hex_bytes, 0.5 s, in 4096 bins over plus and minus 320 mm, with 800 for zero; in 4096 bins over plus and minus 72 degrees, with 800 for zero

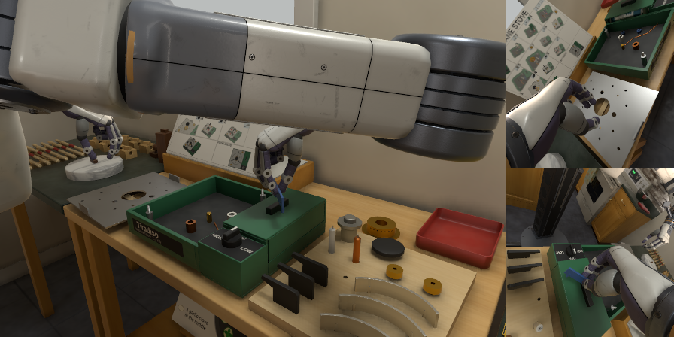R 39 251 597, -3 100 0, -99 -4 -11, 0, tips 15 41 124, 24 55 125, 7 55 125, -10 42 57, -22 41 52. L -382 254 837, 0 100 0, -97 0 -25, 24, tips 15 -27 124, 24 -66 125, 7 -67 125, -10 -40 66, -21 -39 59. Base. Camera 1186, -1 34 94, 100 3 0

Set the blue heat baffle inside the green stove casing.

65B9D58B28057D3C65FFF8008008008008008008008008007FF8077FA7FD8087F9800800800800800800BF8800800800800800800800800800800800800800800800800800800
